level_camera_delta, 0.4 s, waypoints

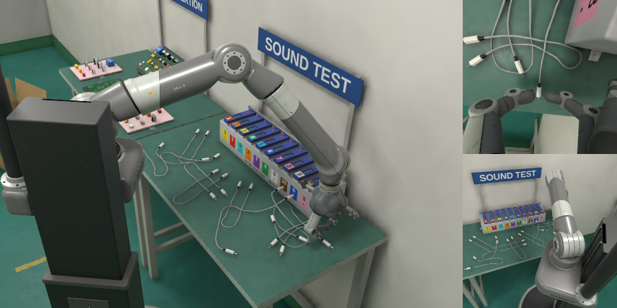R 306 1065 1130, 3 100 2, 77 -4 64, 16, tips 0 -21 158, 30 124 157, 0 18 160, -30 123 159. Base. Camera 1912, 1 57 82, 100 -1 0

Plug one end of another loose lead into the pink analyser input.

R501542501500500500501t500500500i500500500m500500500r500502498 B500500500
